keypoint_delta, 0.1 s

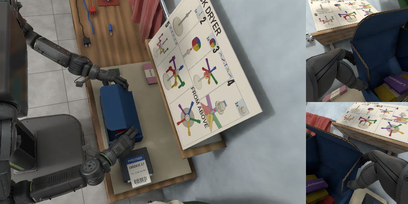R 67 899 268, 34 69 64, 66 -66 36, 48, tips 12 10 105, 19 72 106, 5 70 105, -8 34 54, -18 33 49. L 26 923 466, 63 66 -40, -73 68 -4, 58, tips 13 -3 104, 20 -75 106, 5 -72 106, -8 -34 55, -18 -33 50. Base. Camera 1056, 17 90 41, 98 -18 0

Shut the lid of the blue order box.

R506472481472490515463521503t501510499i500495500m500495499r500500498l501500498 L500510503504498500497504500t501497500i500503500m500500500l500500500 B500500500
